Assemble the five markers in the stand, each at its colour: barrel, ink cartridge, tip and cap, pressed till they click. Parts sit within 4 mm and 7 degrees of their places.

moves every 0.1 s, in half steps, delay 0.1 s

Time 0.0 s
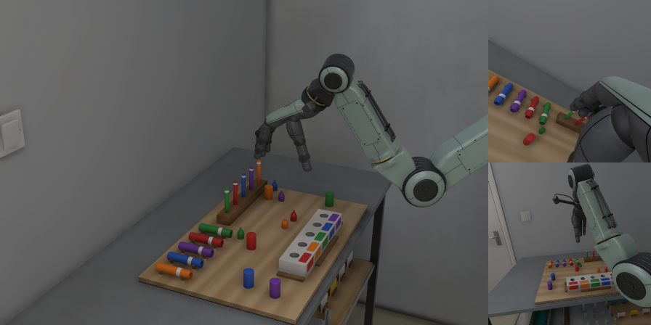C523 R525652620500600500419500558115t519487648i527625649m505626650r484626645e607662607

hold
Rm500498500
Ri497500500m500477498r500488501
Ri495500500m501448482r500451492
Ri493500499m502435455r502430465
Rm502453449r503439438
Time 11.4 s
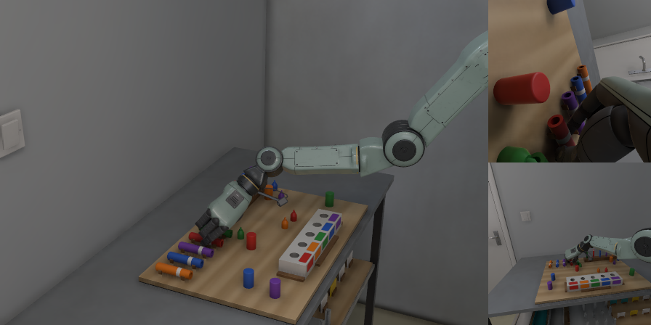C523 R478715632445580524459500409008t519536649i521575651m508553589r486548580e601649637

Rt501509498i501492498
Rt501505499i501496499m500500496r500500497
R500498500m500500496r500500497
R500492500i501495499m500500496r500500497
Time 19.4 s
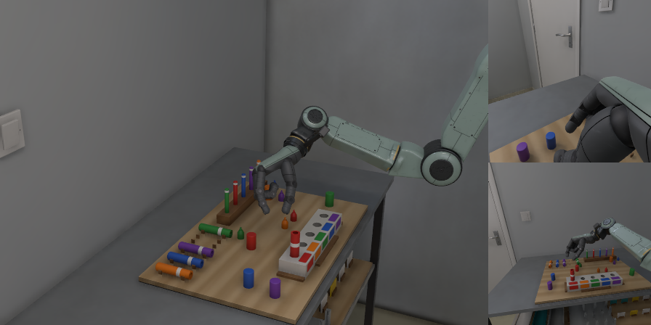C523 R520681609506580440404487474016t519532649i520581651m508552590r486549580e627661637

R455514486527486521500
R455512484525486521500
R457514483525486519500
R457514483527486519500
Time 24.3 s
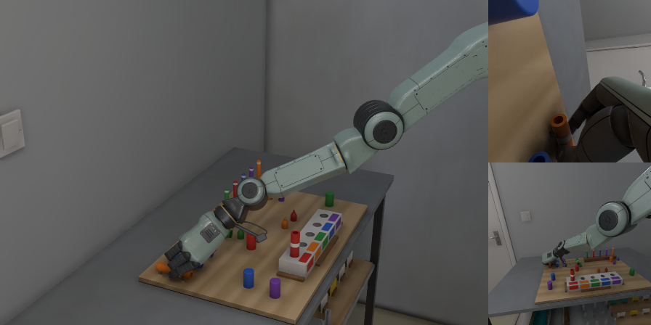C523 R461715594436572528459500409006t520538648i521575650m508552588r486549578e581629618

R502496502m500500496r500500497
R500486500m500500496r500500497
R500470500t501511497m500500496r500501497
R506458502498502498500m500500496r500501497
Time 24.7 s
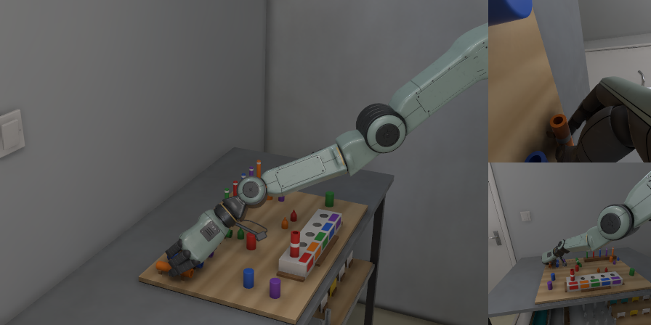C523 R461713594436572528459500409006t520538648i521574650m508552583r486549573e583632618

R518462505494506496500
R522464507490508494500m500500496r500501497
R528466509488510490500
R540474513484514487500
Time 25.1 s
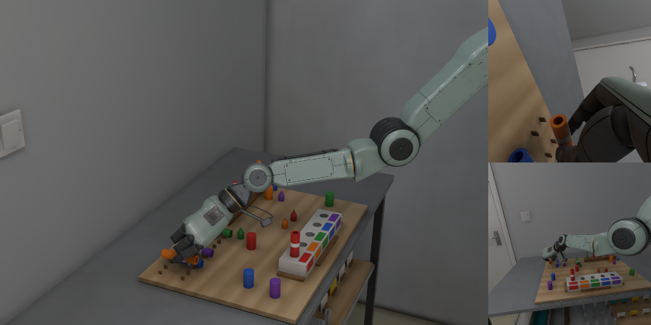C523 R465705595441576527455496411006t520538648i521574650m508552578r486550570e592641620

R551484516479518485500m500502499r500501498
R555486518477520483500
R555488518475520481500
R555488518475518481500
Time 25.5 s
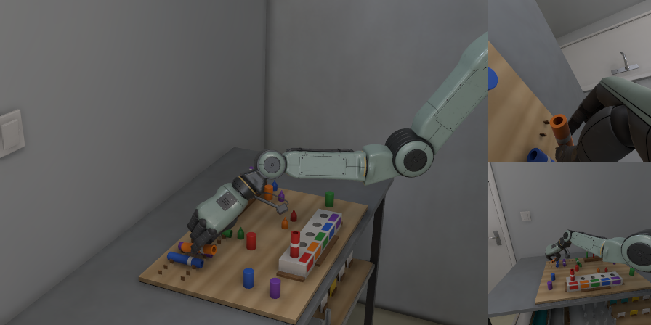C523 R477701598453586521443489419007t520538648i521574650m508554576r486552567e602649623

R555488518477518483500
R553488518477520483500
R555490518477520481500
R555490518475518481500
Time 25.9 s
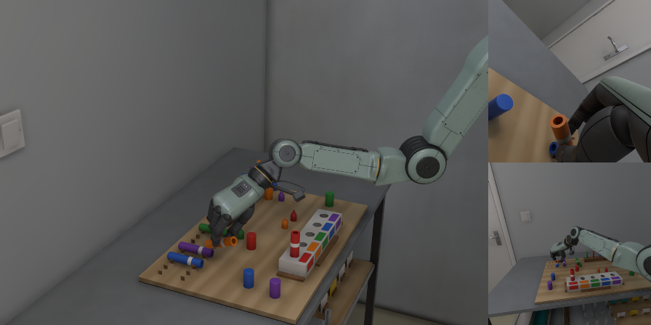C523 R490698602467594510429483431007t519538648i521574650m508554576r486552567e611655626

R555490518475518481500
R555488520477518481500
R555488518477518481500
R555490518475520481500
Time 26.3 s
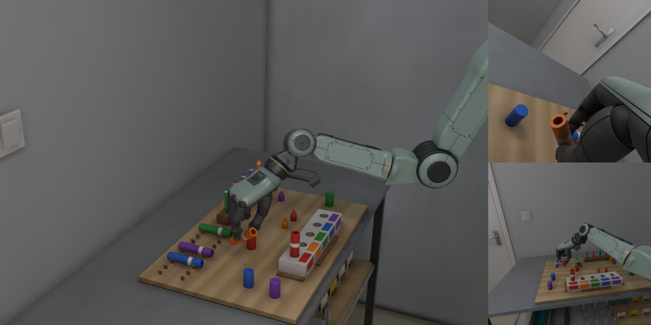C523 R503696605481598496418482445007t519538648i521574650m508554576r486552567e620659628

R555490518475520483500
R553490520477518483500
R555490520477518481500
R555492520477518481500
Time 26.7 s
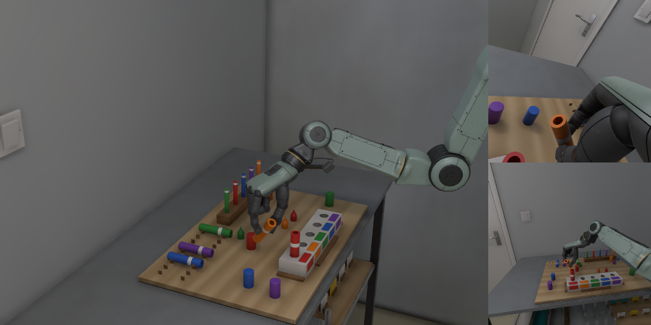C523 R516693609492598480409484462007t519538648i521574650m508554576r486552567e629662631

R555492520475518481500t502512497i501489497m500500499
R555490518475518481500
R557492520477518481500
R555492520479516483500
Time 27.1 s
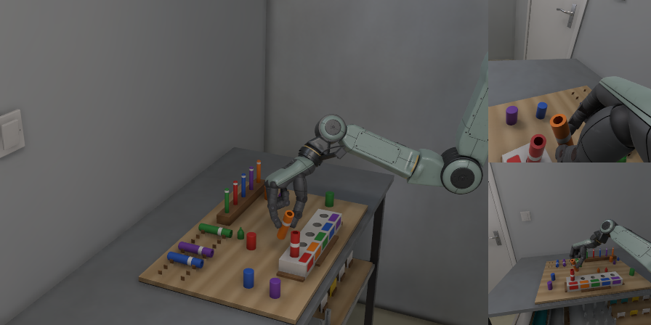C523 R529691612500593462403491478007t520538648i521575650m508554575r486552567e638665632

R549494516479516485500
R534506511484512489500
R522518507492506492500
R508518504496502496500
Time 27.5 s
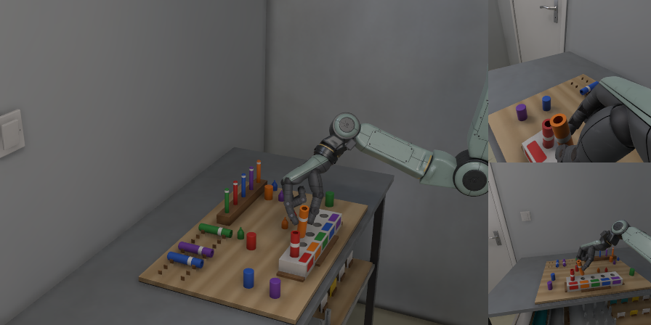C523 R539691615504586450401498489007t520538648i521575650m508554575r486552567e646666632

R502514502
R500508500
hold
hold
